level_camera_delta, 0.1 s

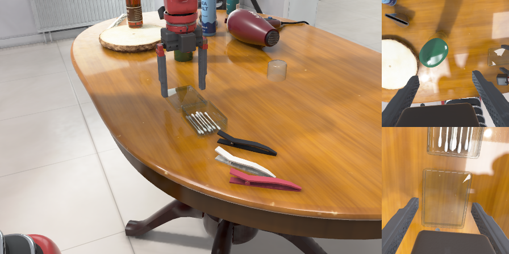R -28 389 799, -1 100 0, -92 -1 -38, 80. L -57 126 1024, 0 100 0, 38 0 -92, 80. Camera 422, -2 53 85, 100 3 0

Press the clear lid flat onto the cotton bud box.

R501514500500500499500 L500500500
